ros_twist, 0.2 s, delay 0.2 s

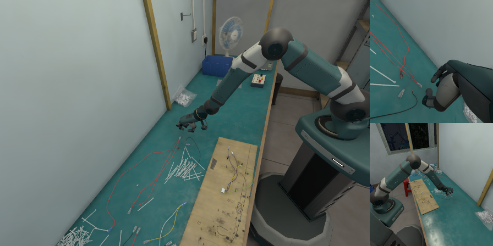R 542 -404 73, 8 -13 -99, 79 -60 14, 10, tips 17 29 107, 18 65 108, 6 43 74. Camera 731 270 775, -20 -71 -68, -94 34 -8

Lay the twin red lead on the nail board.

twist: {linear: {x: 0.001, y: -0.004, z: -0.002}, angular: {x: 0.02, y: 0.01, z: -0.02}}
gripper: {position: 0.010}
thumb: {thumb_x: 0.000, thumb_y: 0.000, thumb_z: 0.000}
index: {index_x: 0.000, index_y: 0.000, index_z: 0.000}
middle: {middle_x: 0.000, middle_y: 0.000, middle_z: 0.000}
